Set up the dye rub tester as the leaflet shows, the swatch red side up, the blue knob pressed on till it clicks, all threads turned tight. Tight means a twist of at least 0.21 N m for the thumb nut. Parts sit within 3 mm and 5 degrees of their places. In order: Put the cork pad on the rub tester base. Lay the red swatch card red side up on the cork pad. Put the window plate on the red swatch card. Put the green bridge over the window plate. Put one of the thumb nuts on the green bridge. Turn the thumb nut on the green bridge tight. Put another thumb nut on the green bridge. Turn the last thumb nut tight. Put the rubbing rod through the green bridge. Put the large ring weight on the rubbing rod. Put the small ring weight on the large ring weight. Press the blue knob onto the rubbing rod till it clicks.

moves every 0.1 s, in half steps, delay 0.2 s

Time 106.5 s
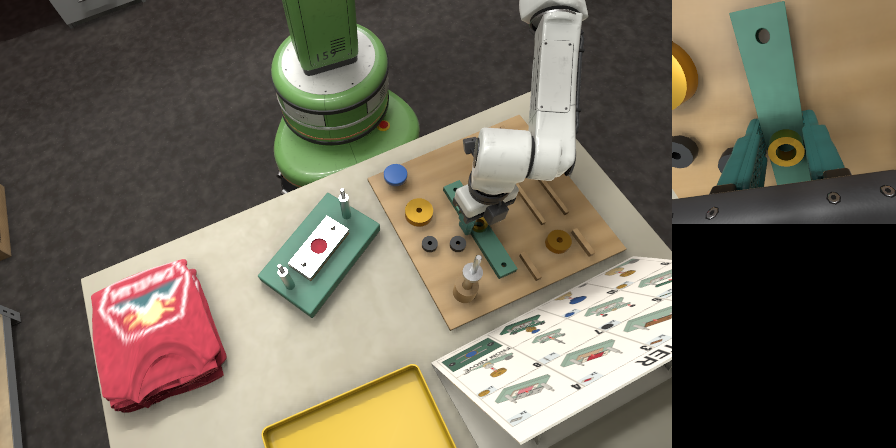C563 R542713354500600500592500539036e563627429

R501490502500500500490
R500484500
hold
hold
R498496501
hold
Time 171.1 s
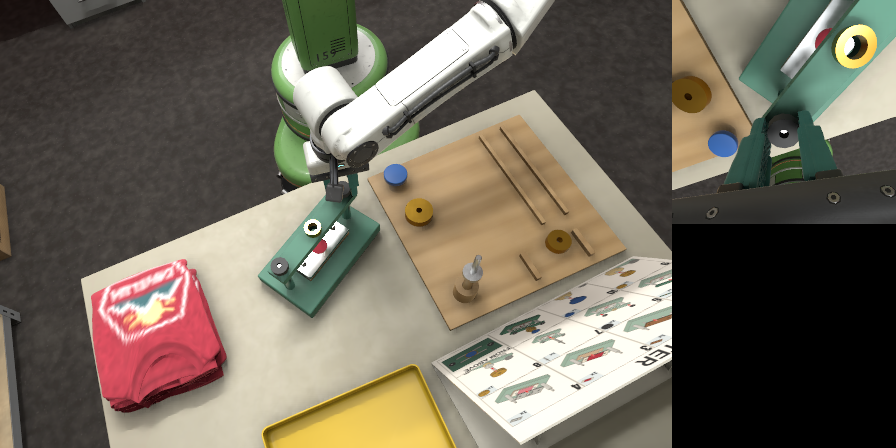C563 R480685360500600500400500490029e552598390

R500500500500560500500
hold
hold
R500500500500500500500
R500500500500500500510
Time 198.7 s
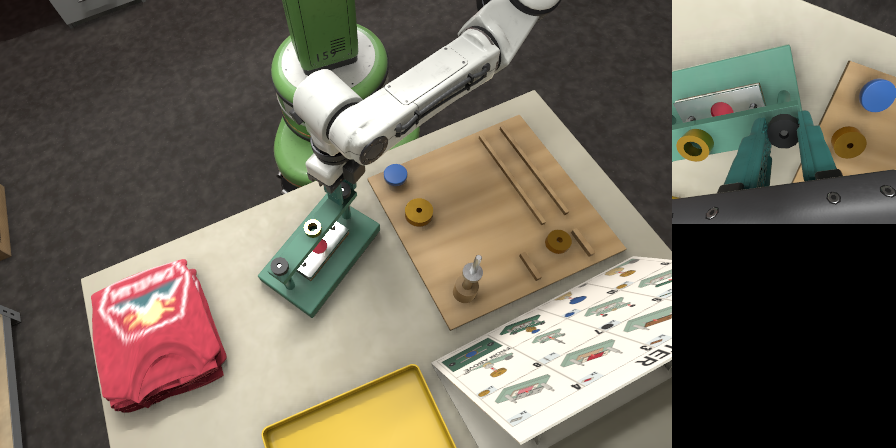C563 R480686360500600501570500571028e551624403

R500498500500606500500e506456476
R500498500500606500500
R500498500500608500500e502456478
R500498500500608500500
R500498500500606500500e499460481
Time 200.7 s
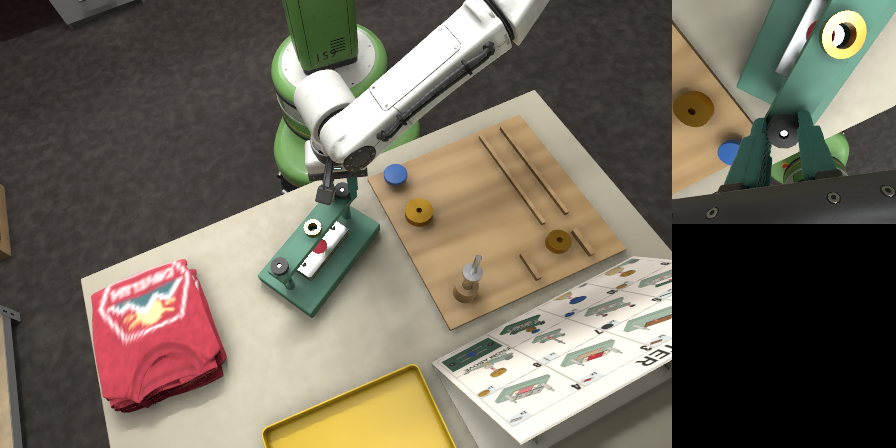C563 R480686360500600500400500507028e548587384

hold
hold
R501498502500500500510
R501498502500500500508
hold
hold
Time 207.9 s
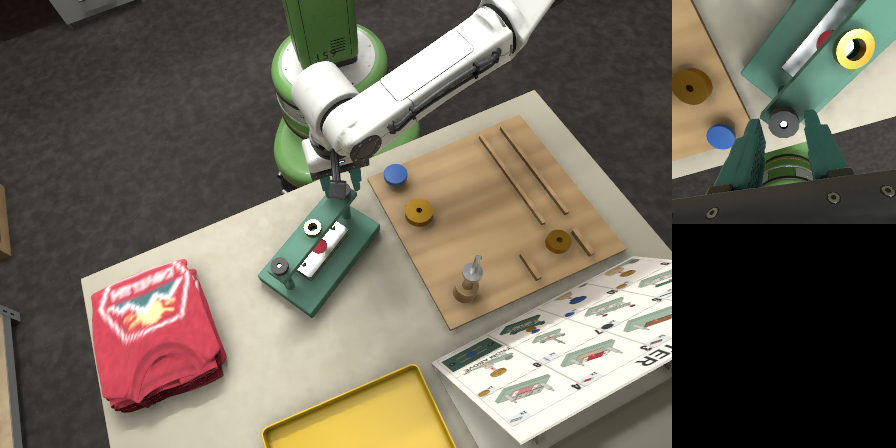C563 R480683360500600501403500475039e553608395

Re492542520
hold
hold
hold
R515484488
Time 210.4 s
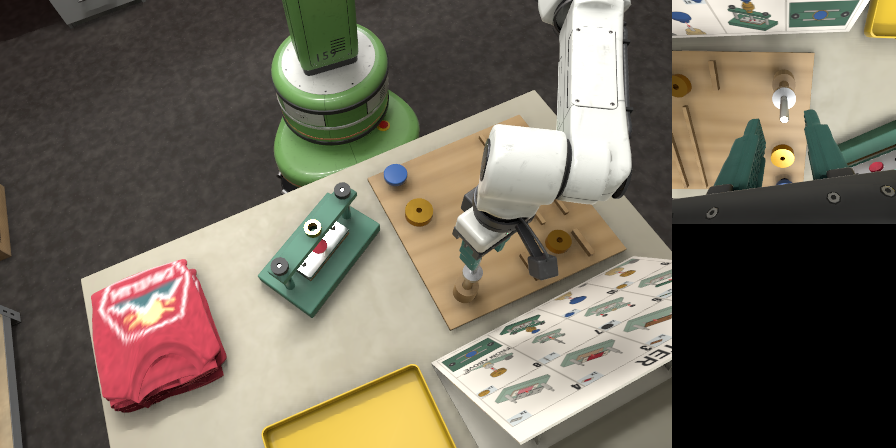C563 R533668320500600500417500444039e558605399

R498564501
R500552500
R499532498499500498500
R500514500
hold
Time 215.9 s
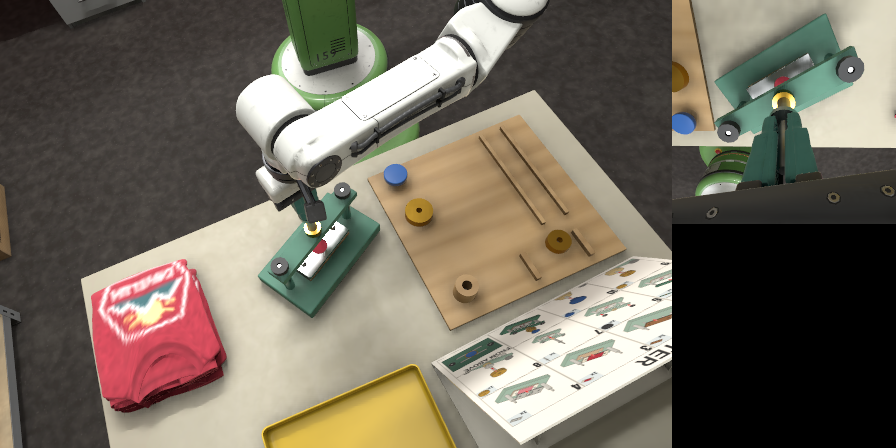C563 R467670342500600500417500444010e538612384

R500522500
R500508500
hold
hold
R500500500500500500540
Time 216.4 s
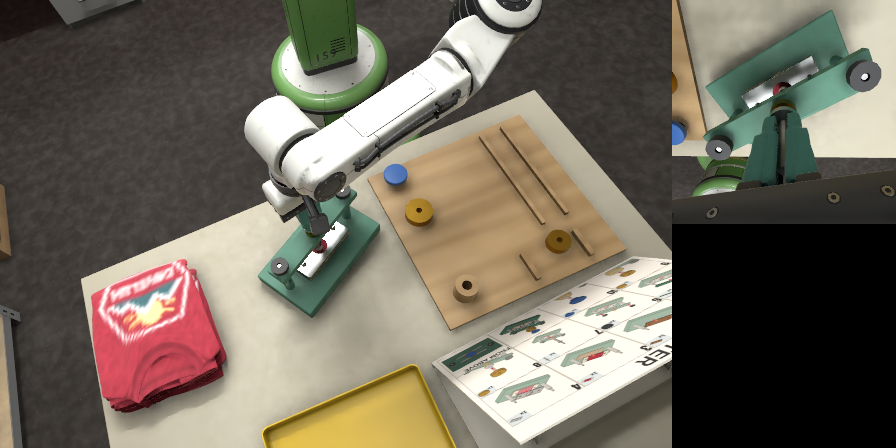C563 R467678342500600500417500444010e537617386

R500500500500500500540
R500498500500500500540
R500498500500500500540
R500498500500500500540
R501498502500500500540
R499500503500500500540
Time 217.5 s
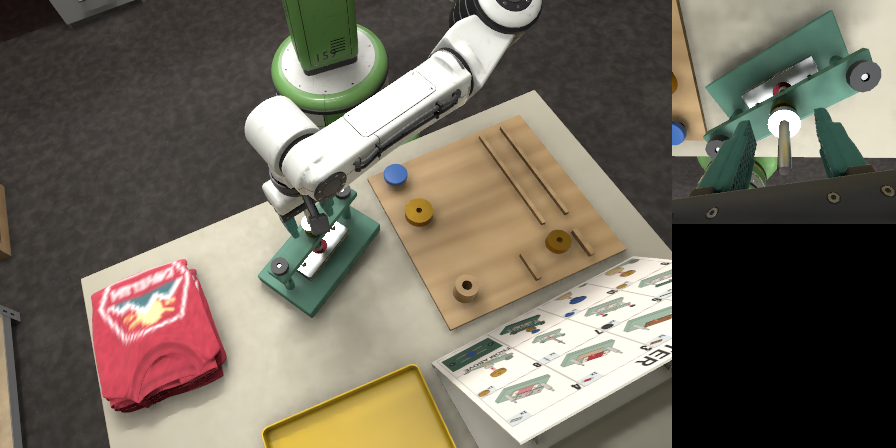C563 R467678342499600500417500444062e537617386

R498486501
R498462501
R503434501
R505410502
R528420511
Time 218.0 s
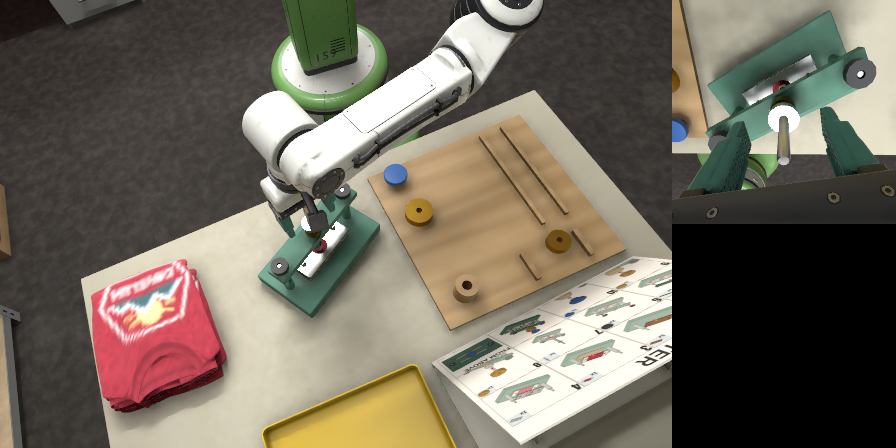C563 R467674342500600500417500444068e538616385

R562456524e554474531
R587500534
R590534537
R587554534
R582564532
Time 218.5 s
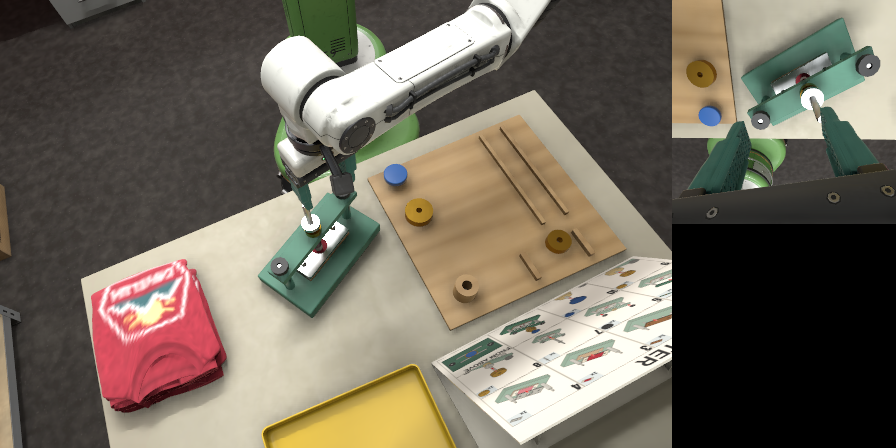C563 R476659345500600500417499444068e549609391

R579570530
R575574530
R570578528e529522566
R565584525
R557586522499500498500
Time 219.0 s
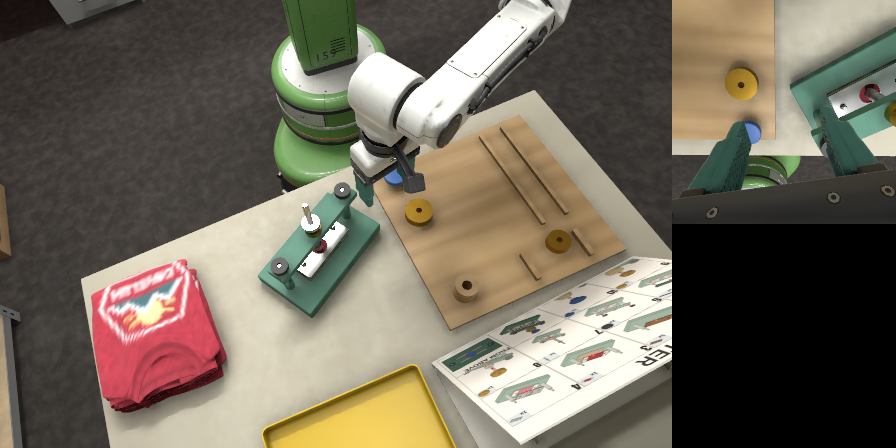C563 R499676354499600500417500444068e561617412

R545584518
R530574512
R517556506
R508532504
R503512501
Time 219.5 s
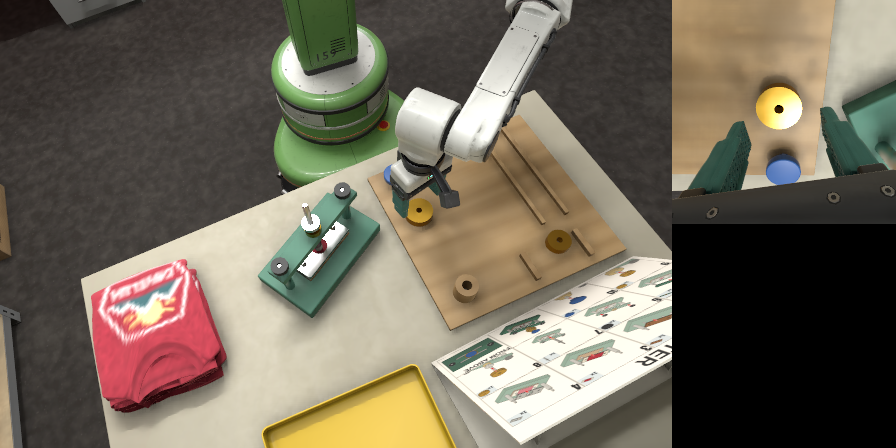C563 R515700361500600500417500444068e564624425

hold
hold
hold
R498512501
R498526501
R498530501
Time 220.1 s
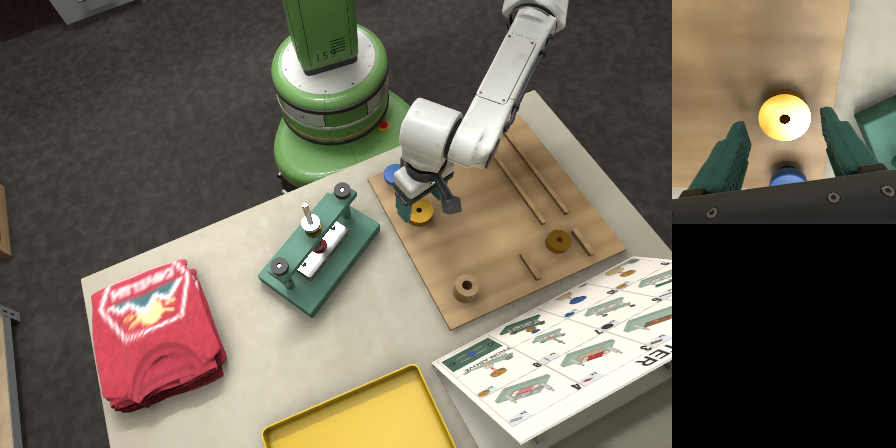C563 R516705361500600500417500444068e563626426

R500528500
R500522500
R498516501
R500508500
hold
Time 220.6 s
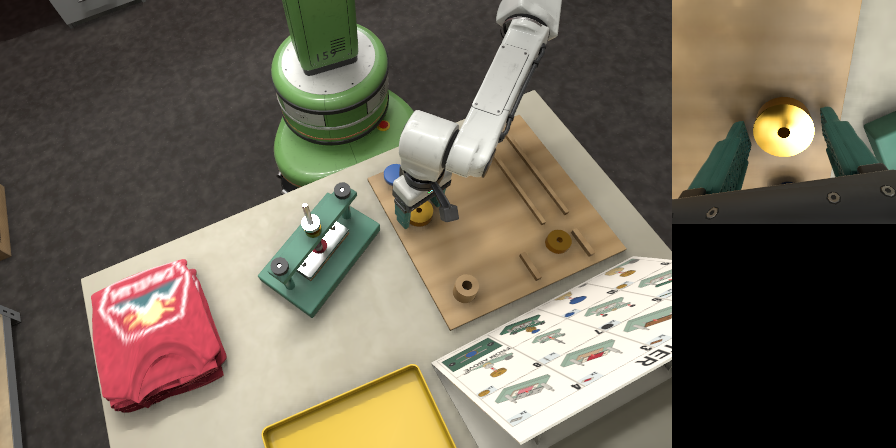C563 R515712361500600500417500444068e561629426

hold
hold
R500498500500500500477
hold
hold
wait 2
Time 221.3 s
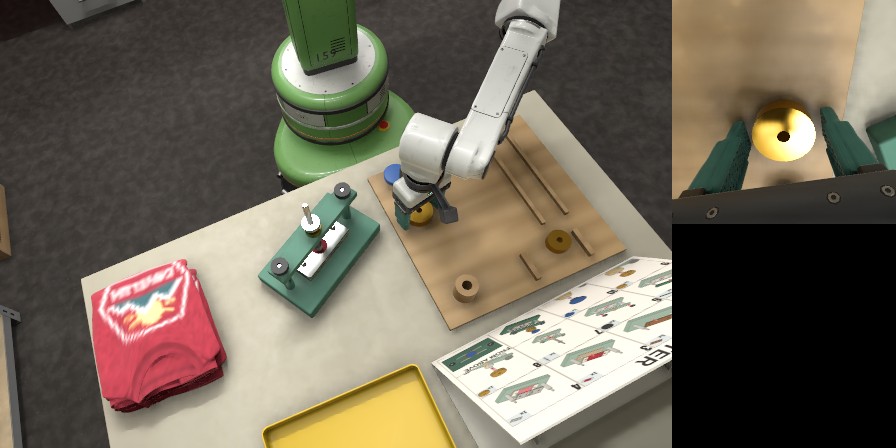C563 R516713361500600500417500444066e560630426

hold
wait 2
R498488501
R498468501
R492442496
R483418494
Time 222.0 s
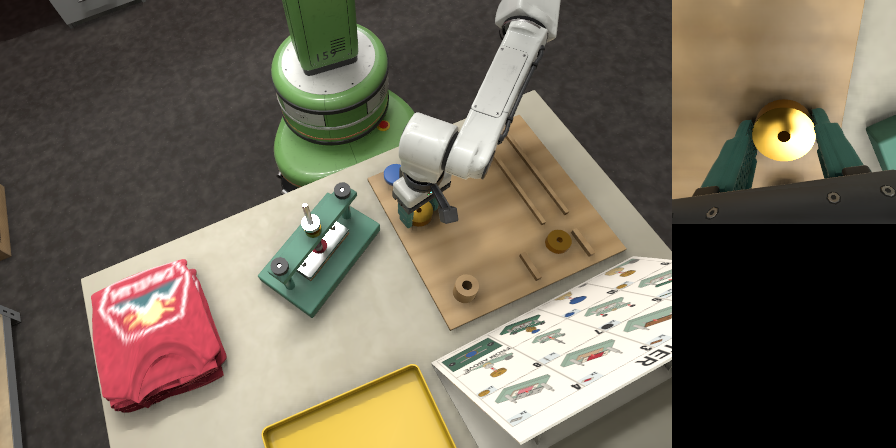C563 R516713361500600500417500444054e561629426

R472406489
R463406486
R453412481
R443418478
R436422477
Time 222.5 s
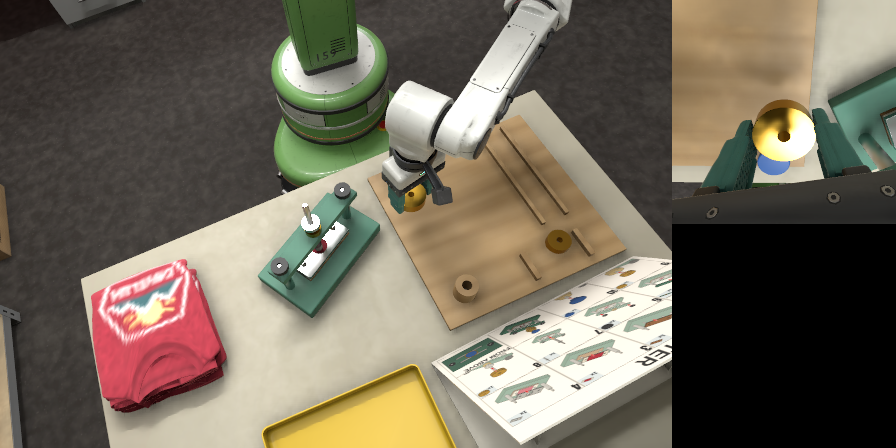C563 R510692359500600500417500444054e563622421

R433428475
R430432472
R426436472e460470427
R421440471
R421446470
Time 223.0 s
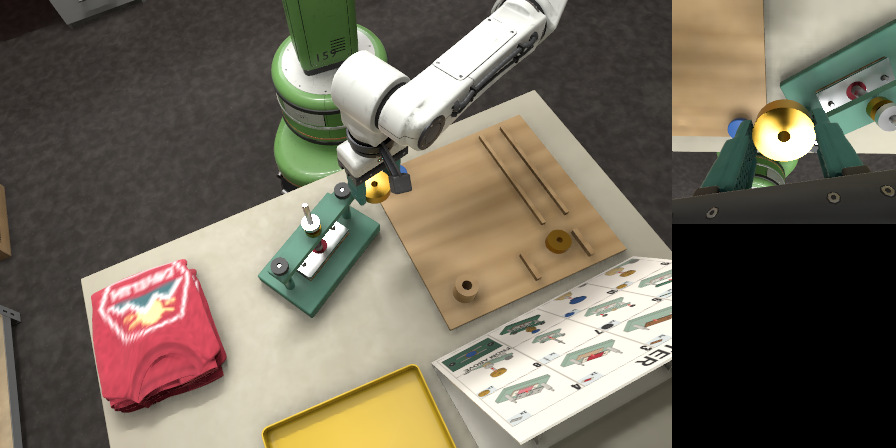C563 R493671352500600500417500444054e557615404

R421458470
R423472471
R440492477
R467514486
R488518496
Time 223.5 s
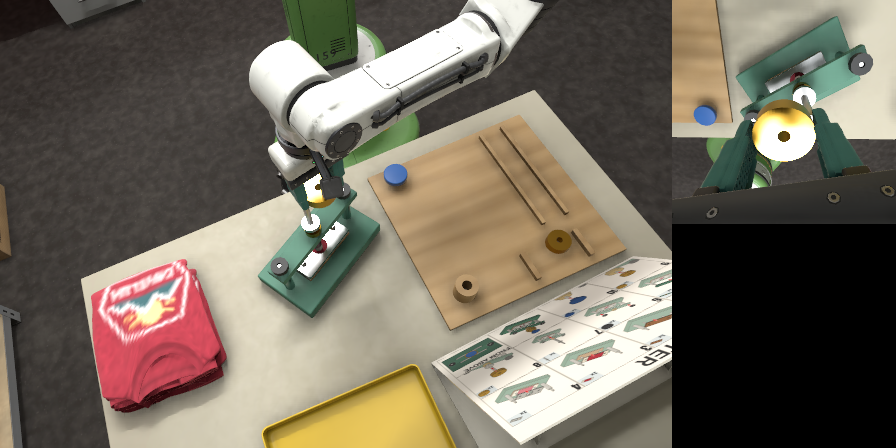C563 R473660345500600500417500444054e542609385

hold
R500500500
hold
hold
R500500500
R502502499
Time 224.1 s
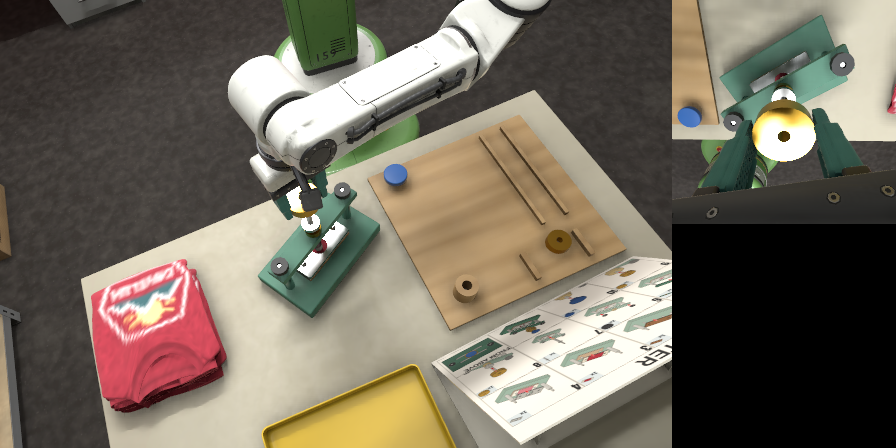C563 R467662342500600500417500444054e538611383

R502506499
R502508499
R500508500
R501508502
R501508502
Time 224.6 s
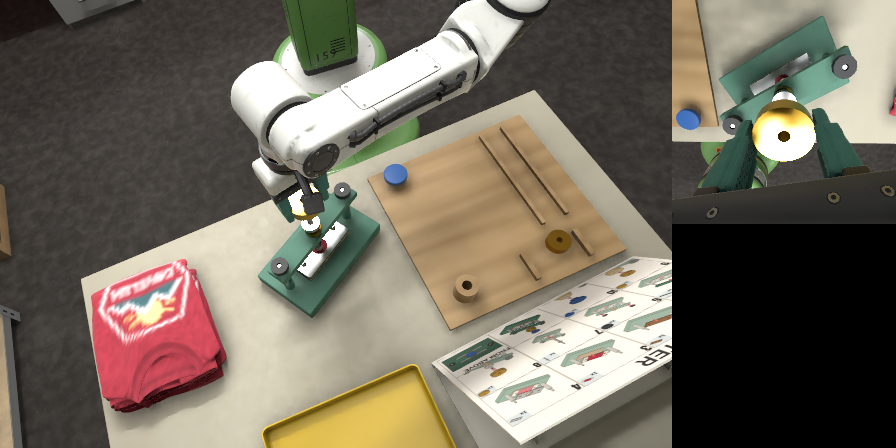C563 R467664342500600500417500444054e538611384

hold
hold
R498500501
R498518501
R500536500e498512505
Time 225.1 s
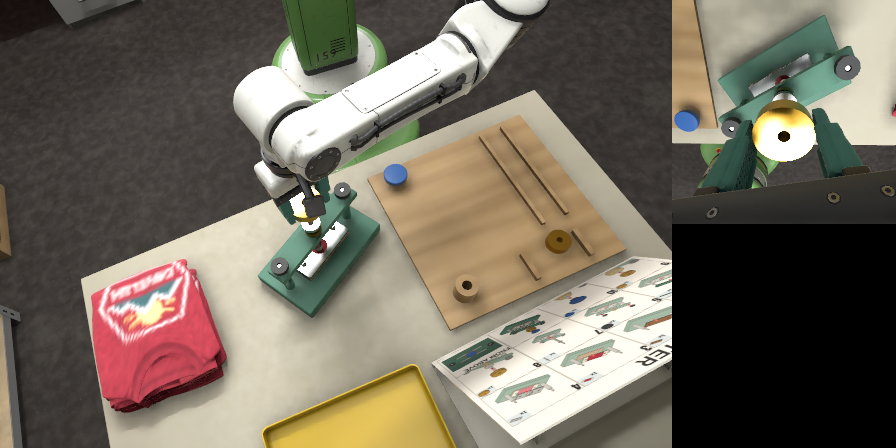C563 R467666342500600500417500444054e538612384

R500546500e498516507
R500548500e496520508
R500538500
R500522500
hold
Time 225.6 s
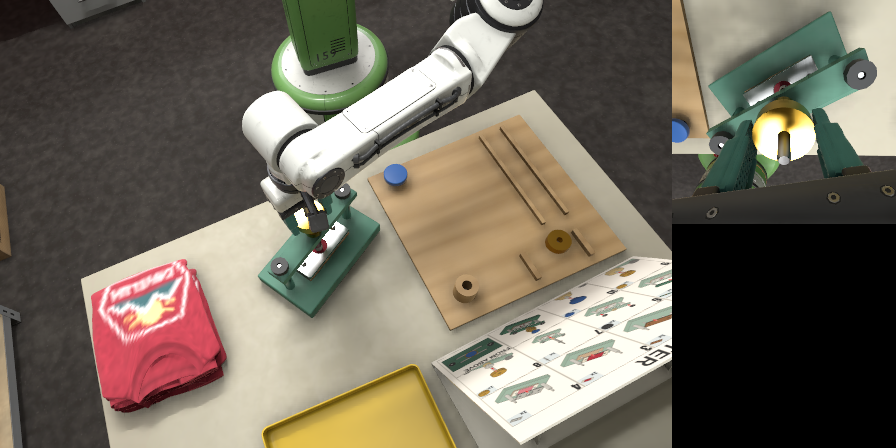C563 R467676342500600500417500444054e537616386

hold
R501498502
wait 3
R500500500500500500511
hold
R500500500
hold
hold
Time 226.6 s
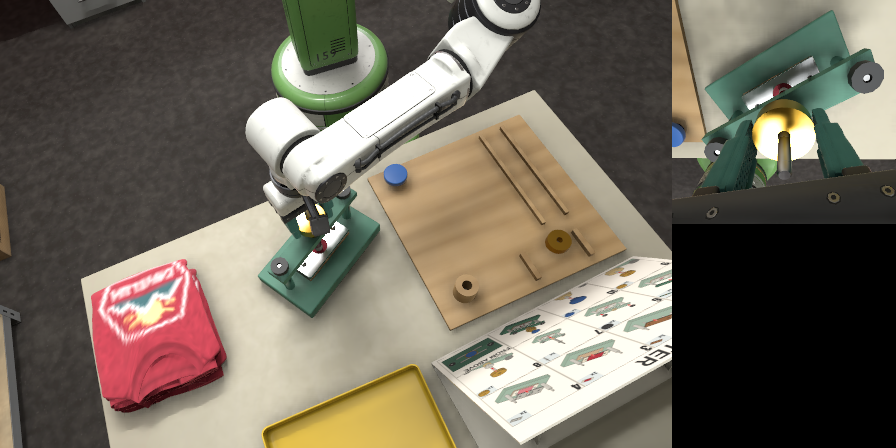C563 R467679342500600500417500444054e537618386

hold
R500486500
R500464500
R507440502500498500500
R522420501500492500500
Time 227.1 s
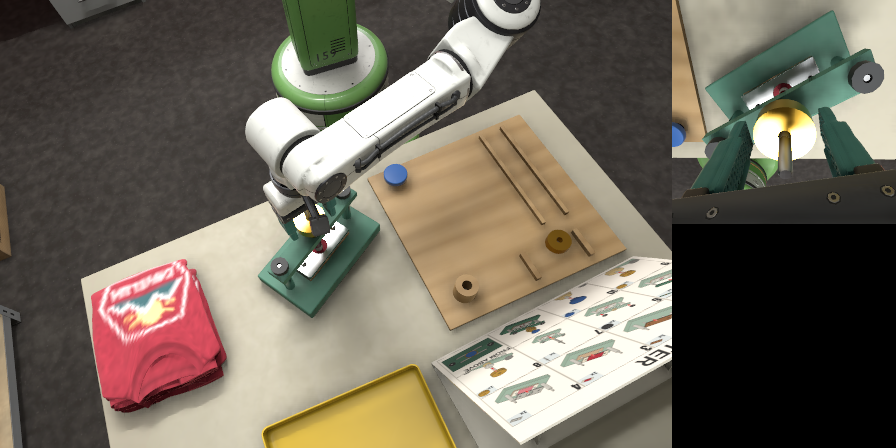C563 R467678342500600500417500444065e537618386

R549426499500486500500
R578450499500484500500
R598480500502482499500e562486547
R604502500502482499500e561492554
R604516500500482500500
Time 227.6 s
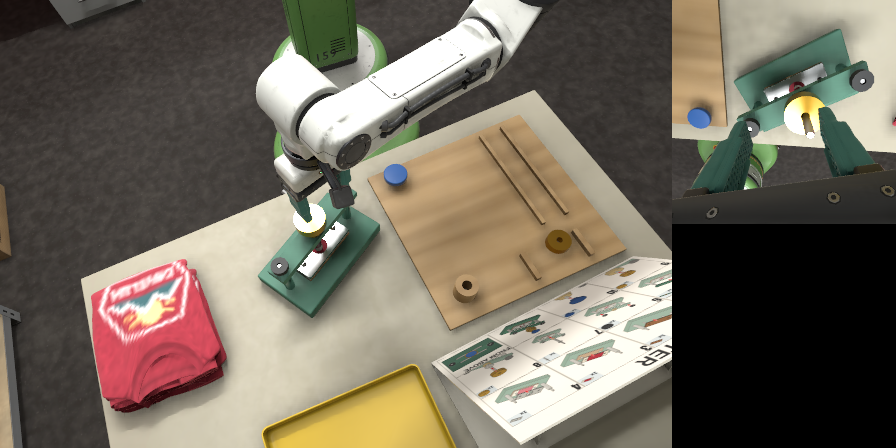C563 R477661342500600500423500437065e545611389

R603524501500482500500
R603530501500482500500
R603534501500482500500
R600538499500482500500
R598540500499482498500e524508547
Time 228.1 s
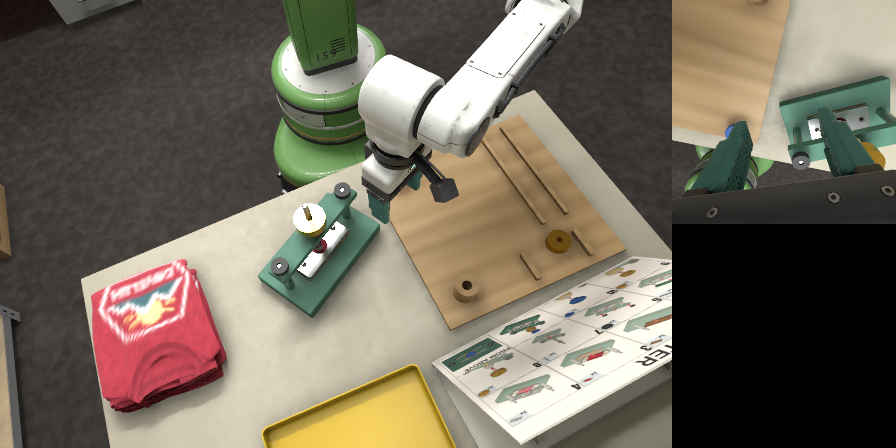C563 R506666342500600500434500425065e559612405

R596542501499482498500e520506544
R596542501500482500500e516508539
R596546499500482500500
R596546499500482500500
R594548502499482498500
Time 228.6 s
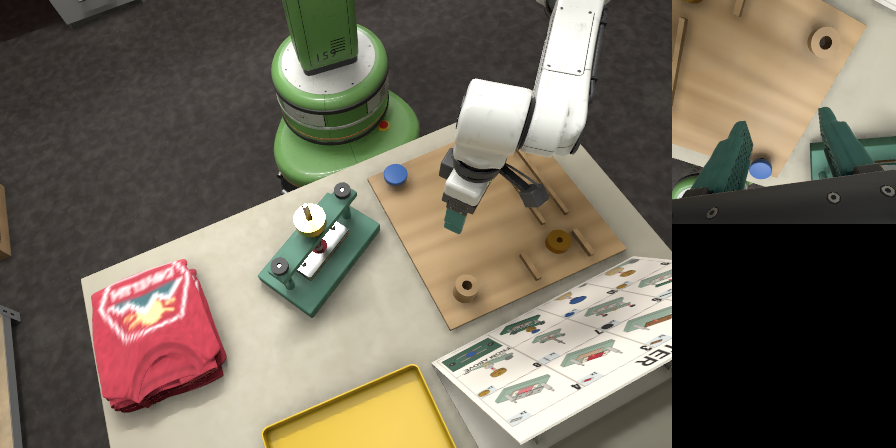C563 R530676342500600500447500415065e566615418

R594550500499482498500
R592552500500482500500
R590552501500482500500
R585552501499484498500
R577552500499488498500
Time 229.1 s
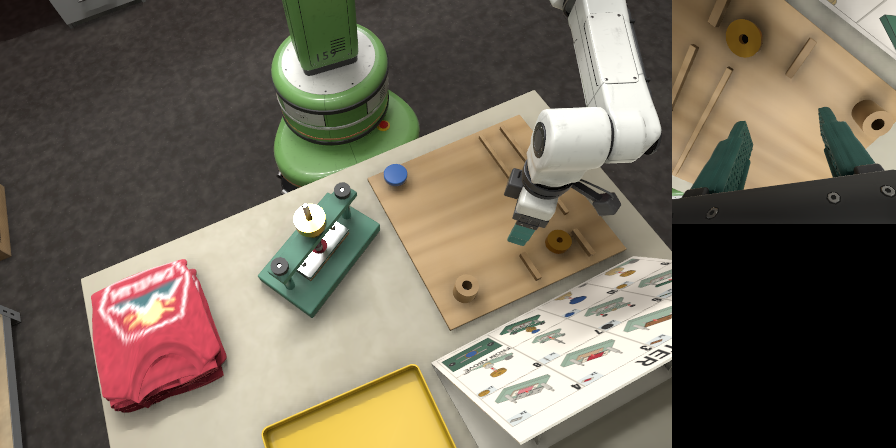C563 R558691342499600501464500407065e566619423

R561546499
R540536498497498499500
R521522499
hold
hold
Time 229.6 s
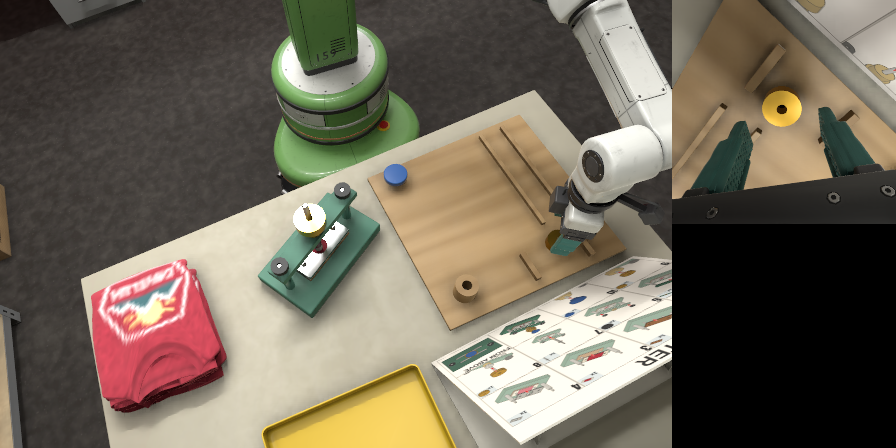C563 R577704342500600500472500404065e563622421

hold
hold
R500512500500500500492
R500526500e493502488
R497530499e493504486
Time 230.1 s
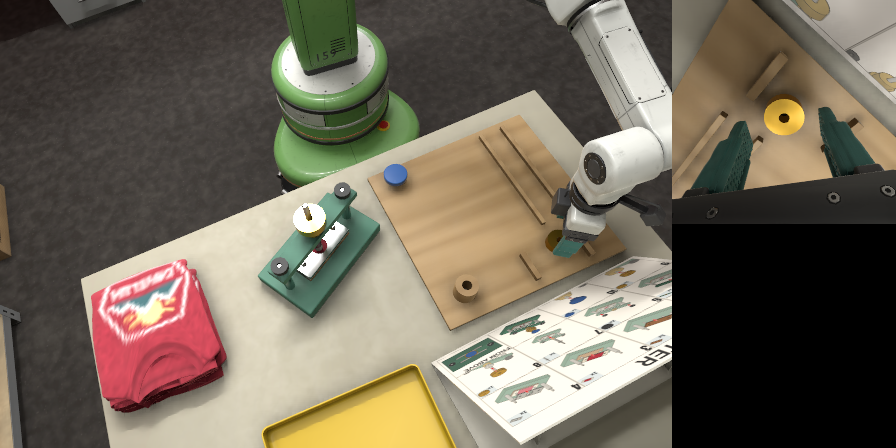C563 R578705342500600500472500404065e563623421

R500526500e491508488
R498524501e491510493
R500516500e493508494
hold
hold
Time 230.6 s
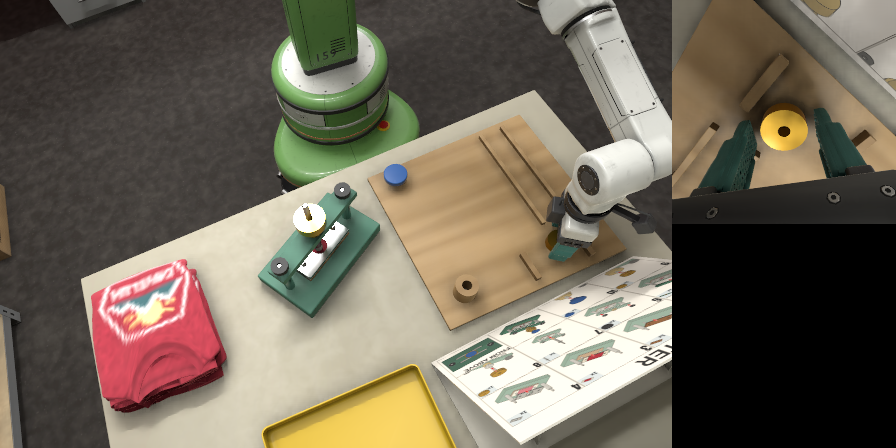C563 R578712342500600500472500404057e560624418

hold
R500500500500500500477
hold
hold
hold
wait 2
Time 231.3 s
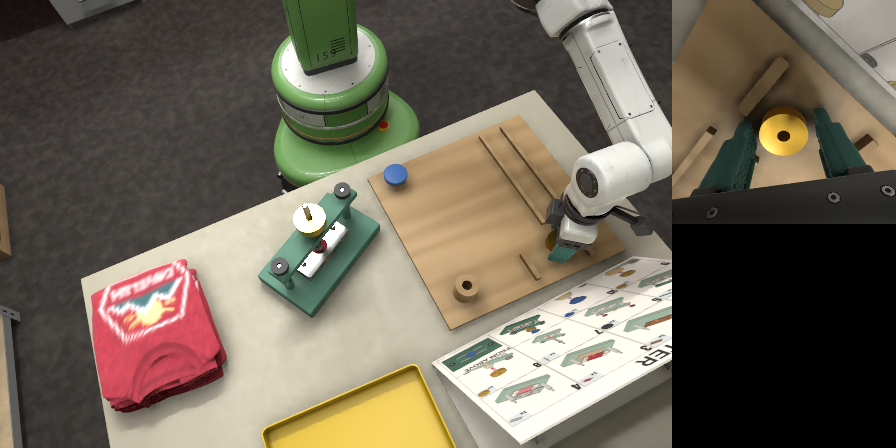C563 R578713342500600500472500404056e560625418

hold
hold
R494488500
R483470500500500500490
R462452501
R434442501
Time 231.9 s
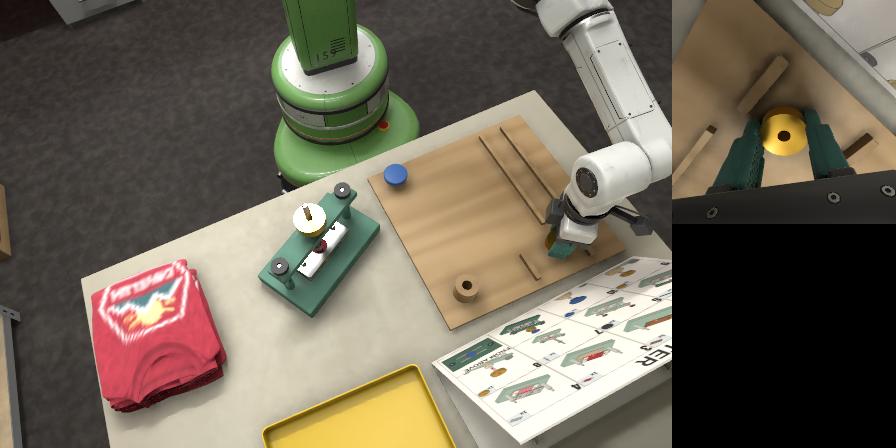C563 R577712342500600500472500404041e560625418

R415440499
R406442500
R404446501
R403446502e503488490
R400448501e499486481
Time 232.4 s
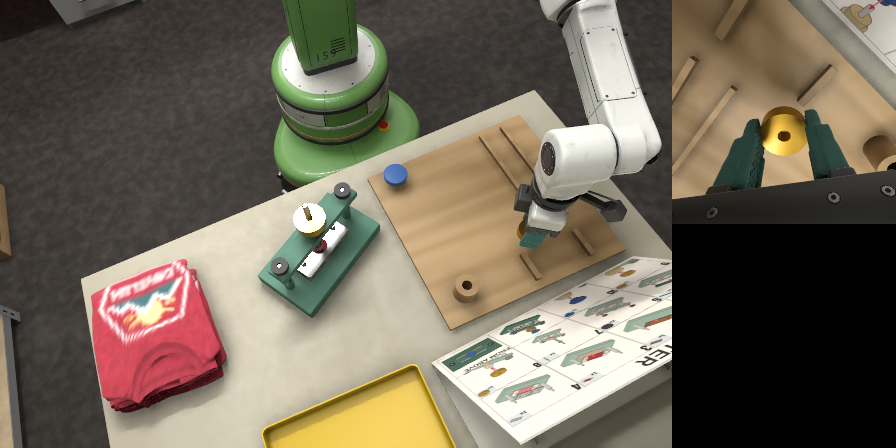C563 R559698342500600499472499404040e564623423

R402448500e495488476
R402448500
R402450500
R400452501
R400452501
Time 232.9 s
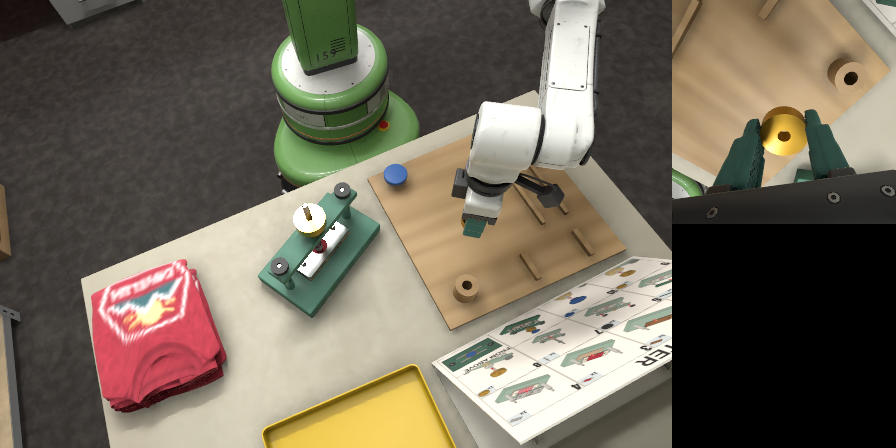C563 R533684342500600500472500404040e563620419

R400452501
R399454499e470486443
R400456501
R400456501
R398458501
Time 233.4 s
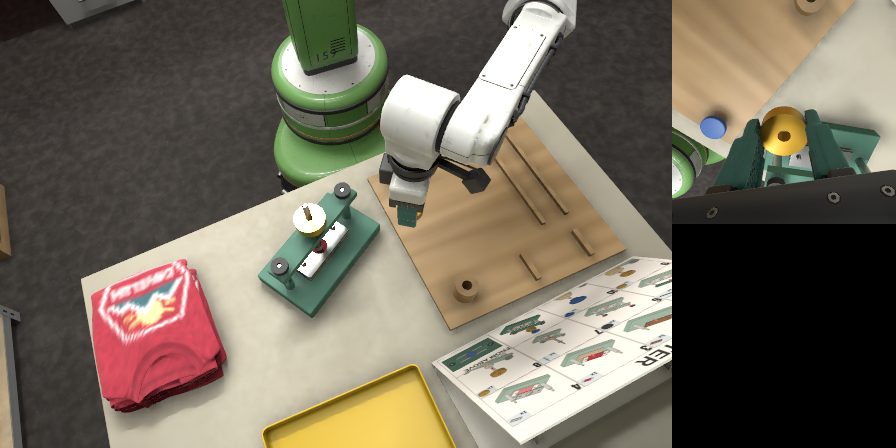C563 R506672342500600500472500404040e557618407

R397460499e449482436
R400466501e452462433
R406474500e449464438
R425490500e454486457
R453508500
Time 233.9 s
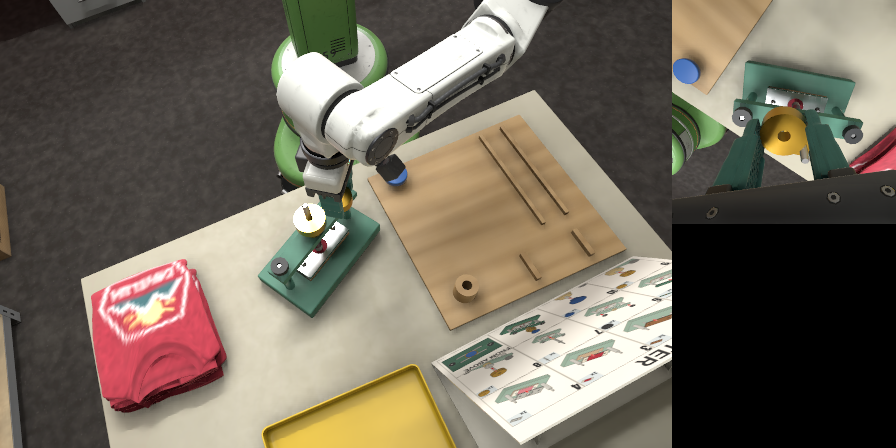C563 R478661342500600500472500404040e545613390

R479514501500498500500
R494508500
hold
hold
hold
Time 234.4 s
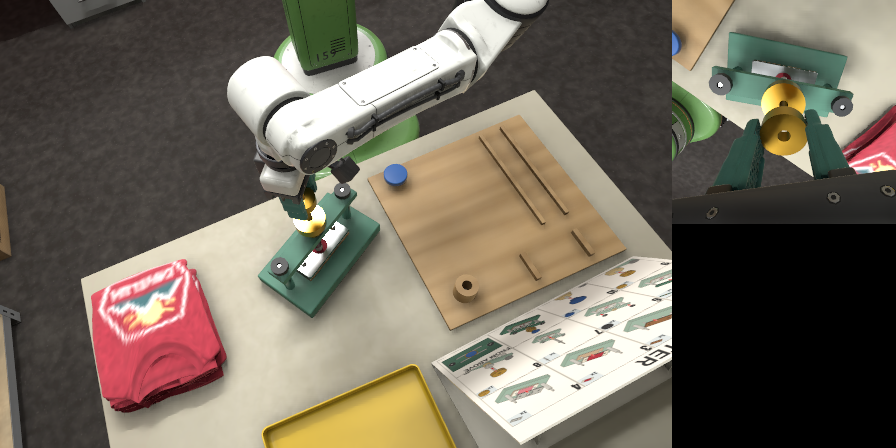C563 R467662342500600500473500404040e538612384

R501500502
R503504501
R502508499
R502508499
R500508500
R500510500
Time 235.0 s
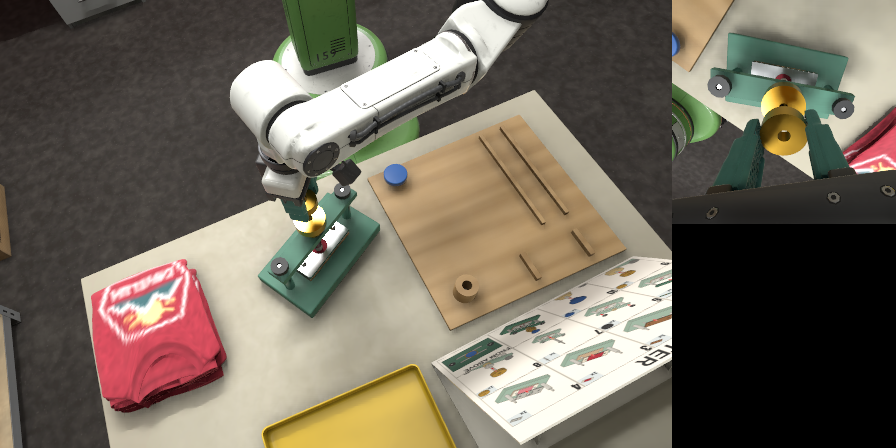C563 R467663342500600500473500404040e538613384

R500510500
hold
hold
R498500501
R498512501
R500526500
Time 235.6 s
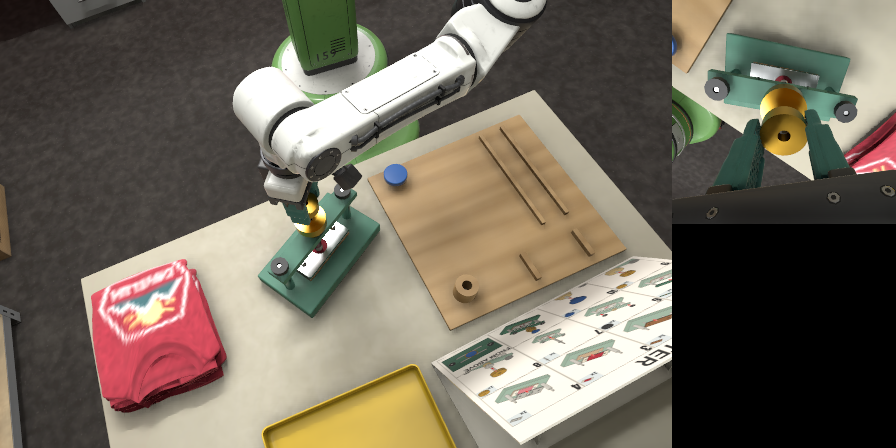C563 R467666342500600500473500404040e538614384

R501532502
R501530502
R500522500
R500516500
hold
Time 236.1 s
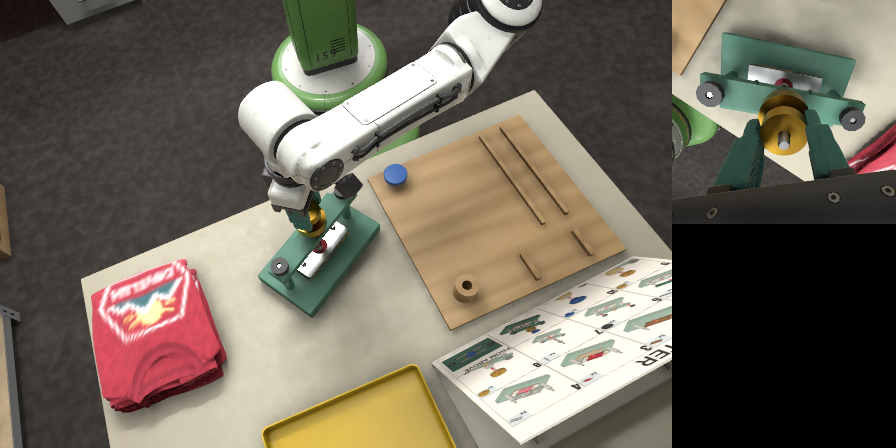C563 R467672342500600500473500404040e537617386

hold
hold
R500500500500500500522
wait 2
R500498500
hold
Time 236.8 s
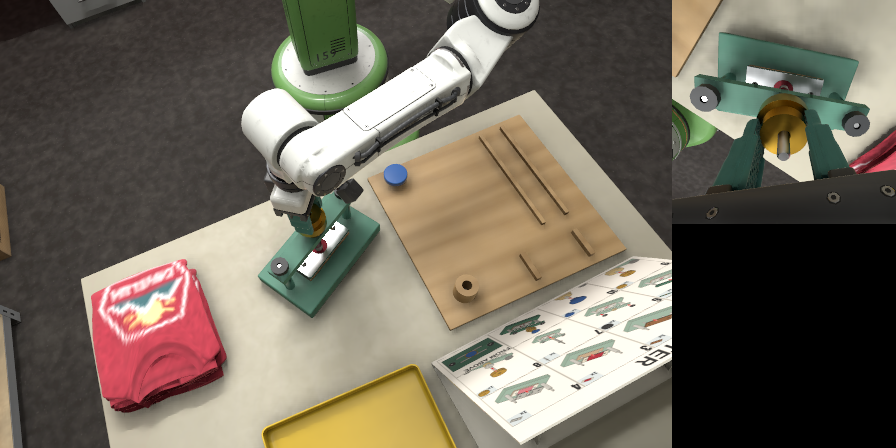C563 R467675342500600500473500404040e537618386

hold
hold
hold
R500488500
R500466500
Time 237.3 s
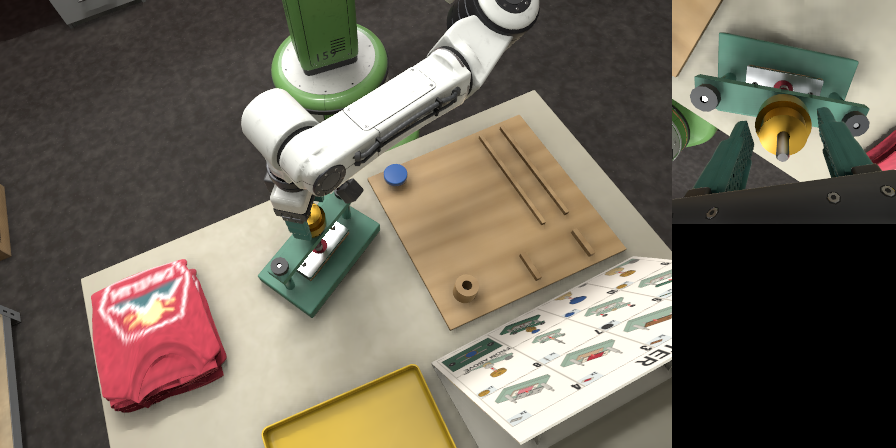C563 R467675342500600500473500404062e537618386

R505442507
R516426520e525462497
R537440536
R555480557
R563518566
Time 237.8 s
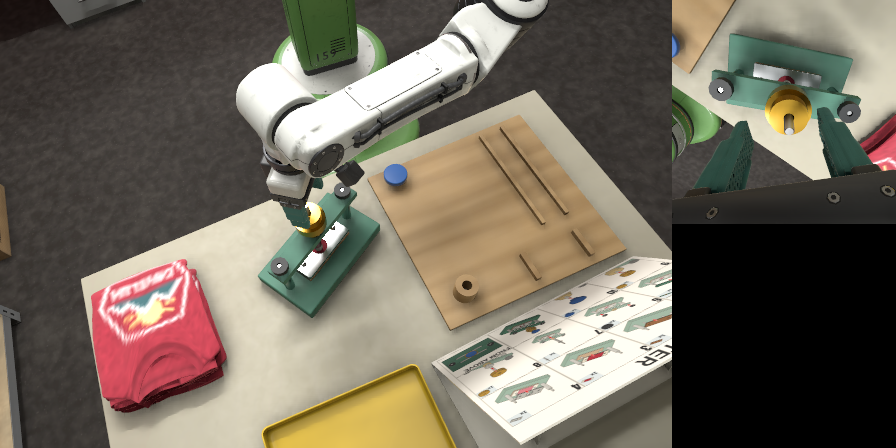C563 R468666343500600500473500404062e540613386

R563542568
R561556563
R558564560
R555568557
R552570555
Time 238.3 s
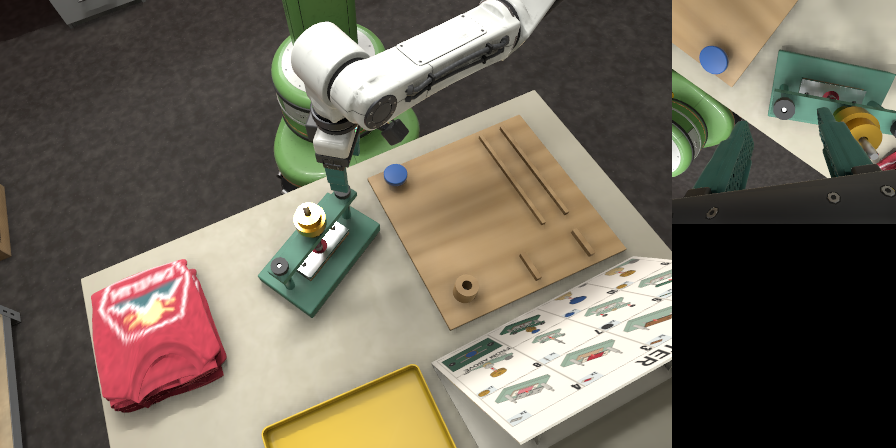C563 R485668360500600500473500404062e555618403

R549572552e532516580
R548576550
R544576545
R536572540
R526562529
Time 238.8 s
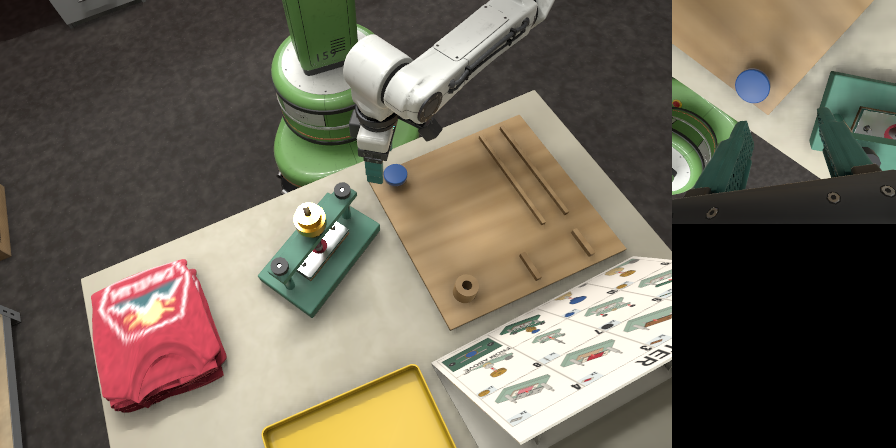C563 R499688375500600500473500404062e564624426

R517546517
R509528507
hold
R500502500
hold
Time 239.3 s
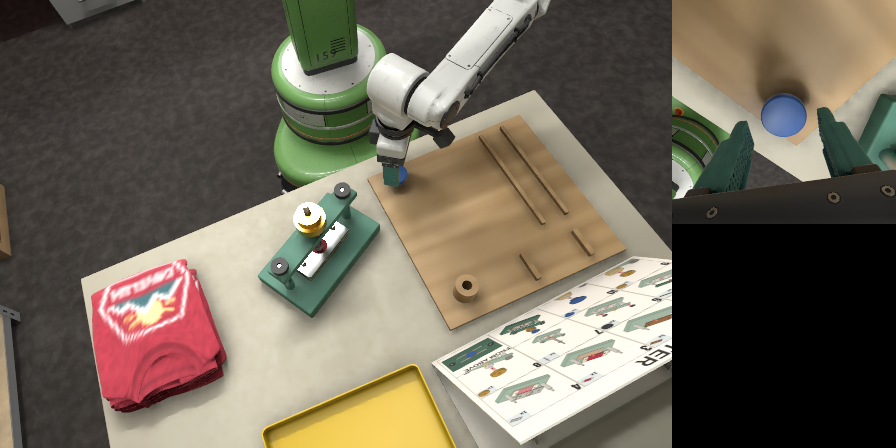C563 R505703382500600500473500404062e565628437

hold
R500512500
R500526500
R500530500
R500528500
R500522500
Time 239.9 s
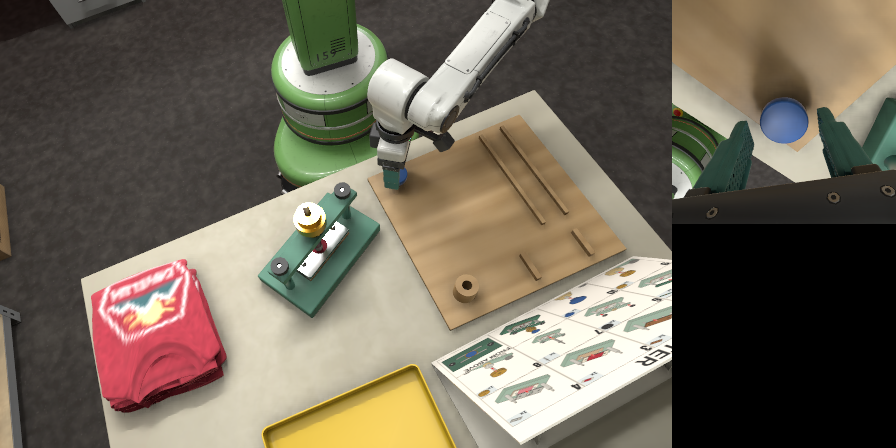C563 R505705382500600500473500404062e564629437

R500516500
hold
hold
hold
R500500500500500500474
